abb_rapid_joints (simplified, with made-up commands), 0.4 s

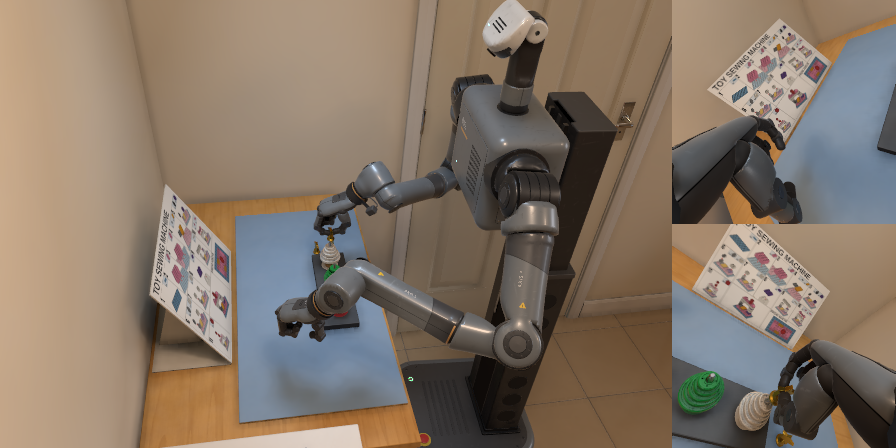R joints -8 17 -40 126 -23 -82 49, 444 -114 142, 7 -2 -100, 99 -15 8, 0, tips 17 34 108, 24 52 109, 6 44 65, -13 41 59. L joints 6 49 -19 117 42 -63 10, 537 248 150, 0 0 -100, -90 44 0, 29, tips 17 -15 108, 27 -77 109, 6 -44 74, -13 -40 67. Torso joints 757. Base. Camera 541 1135 1181, -7 -78 -63, -100 8 2
T_ROB_R: MoveAbsJ [-7.8,17.3,-40.5,125.6,-23.5,-81.7,49.1], v10, fine, tool0;
T_ROB_R: g_MoveTo 0.0;
T_ROB_R: Set_thumb [17.1,34.0,107.5];
T_ROB_R: Set_index [24.3,51.8,109.1];
T_ROB_R: Set_middle [5.6,44.1,65.4];
T_ROB_R: Set_ring [-13.4,41.5,58.7];
T_ROB_L: MoveAbsJ [5.6,48.6,-19.4,117.1,42.4,-62.5,9.6], v10, fine, tool0;
T_ROB_L: g_MoveTo 28.9;
T_ROB_L: Set_thumb [17.4,-15.2,107.9];
T_ROB_L: Set_index [26.8,-77.4,109.1];
T_ROB_L: Set_middle [5.6,-43.8,74.5];
T_ROB_L: Set_ring [-13.1,-40.2,66.6];
Set_torso [756.9];
Set_base [0.0,0.0,0.0];

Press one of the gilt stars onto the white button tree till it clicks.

T_ROB_R: MoveAbsJ [-7.7,15.0,-41.6,123.3,-28.4,-83.4,53.2], v30, fine, tool0;
T_ROB_R: Set_thumb [20.7,51.0,99.0];
T_ROB_R: Set_index [23.3,36.2,98.1];
T_ROB_R: Set_middle [5.6,44.1,65.5];
T_ROB_R: Set_ring [-13.3,41.5,58.6];
T_ROB_L: g_MoveTo 29.0;
T_ROB_L: Set_thumb [17.5,-15.1,107.9];
T_ROB_L: Set_index [26.7,-76.6,109.1];
T_ROB_L: Set_middle [5.6,-43.9,74.1];
T_ROB_L: Set_ring [-13.2,-40.4,66.0];
